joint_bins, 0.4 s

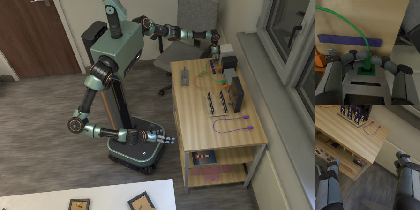R joints -25 45 114 87 -35 8, 445 -247 142, 61 62 -49, 79 -47 38, 126, tips 0 -75 146, 12 74 147, -12 74 147. L joints 27 44 43 41 -77 -90, 477 634 41, 8 1 -100, -52 86 -4, 8, tips 0 15 130, 12 -6 130, -12 -13 131. Torso joints 737. Base. Camera 885 -1051 1558, -32 55 -77, 90 43 -8

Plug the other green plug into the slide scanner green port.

128 128 128 127 128 129 255 128 128 128 128 128 128 128 128 128 140 125 112 122 131 121 0 128 126 126 128 130 126 128 129 127 128 128 128 128
